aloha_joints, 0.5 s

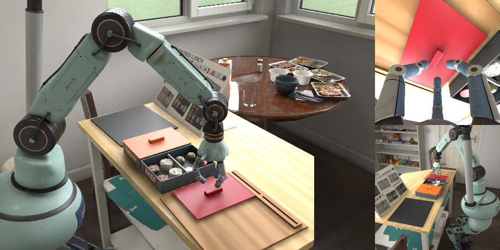R joints 11 24 102 4 44 -123, 465 -95 67, 1 1 -100, -33 94 1, 40, tips 0 -28 146, 24 14 146, -24 14 146. Torso joints 205. Base. Camera 196 -1033 752, 18 88 -45, 98 -20 0
[0.198, 0.415, 1.773, 0.062, 0.774, -2.150, 0.28, 0.000, -0.028, 0.146, 0.024, 0.014, 0.146, -0.024, 0.014, 0.146, 0.205, 0.000, 0.000, 0.000]

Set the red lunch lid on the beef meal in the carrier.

[0.201, 0.457, 1.786, 0.054, 0.713, -2.140, 0.28, 0.000, -0.029, 0.146, 0.024, 0.014, 0.146, -0.025, 0.014, 0.146, 0.205, 0.000, 0.000, 0.000]
